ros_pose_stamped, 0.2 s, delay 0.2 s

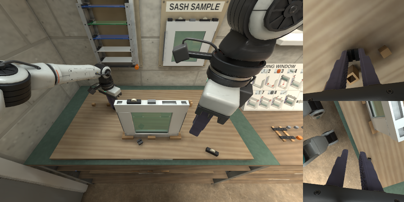R 311 -130 300, 1 0 -100, 86 -51 1, 25. L 602 228 48, 0 0 -100, 48 88 0, 23. Base. Head 0 46. Camera 151 0 569, 70 0 -72, -1 -100 0
right_pose: {position: {x: 0.3106, y: -0.1295, z: 0.2997}, orientation: {x: 0.869, y: 0.495, z: 0.003, w: 0.002}}
right_gripper: {position: 0.0247}
left_pose: {position: {x: 0.6020, y: 0.2282, z: 0.0478}, orientation: {x: -0.247, y: -0.969, z: 0.000, w: 0.002}}
left_gripper: {position: 0.0228}
base: {forward: 0.0000, left: 0.0000, turn_left: 0.000}
head: {pan: -0.006, tilt: 0.800}

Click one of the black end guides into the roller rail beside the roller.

right_pose: {position: {x: 0.3105, y: -0.1296, z: 0.2998}, orientation: {x: 0.869, y: 0.495, z: 0.003, w: 0.002}}
left_pose: {position: {x: 0.5694, y: 0.2072, z: 0.1254}, orientation: {x: -0.344, y: -0.939, z: 0.001, w: 0.002}}
left_gripper: {position: 0.0004}
